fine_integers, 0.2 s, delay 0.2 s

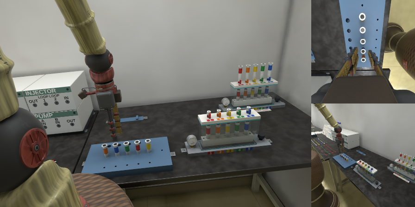R 409 -194 934, 1 -1 -100, -96 27 -1, 35. Base. Camera -278 -142 1352, 86 -28 -43, -35 -93 -9
40913,-19413,93390,18951,-25041,223,3479,0,0,0

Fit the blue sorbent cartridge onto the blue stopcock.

41139,-18585,91266,18776,-25266,158,3478,-9,-17,0
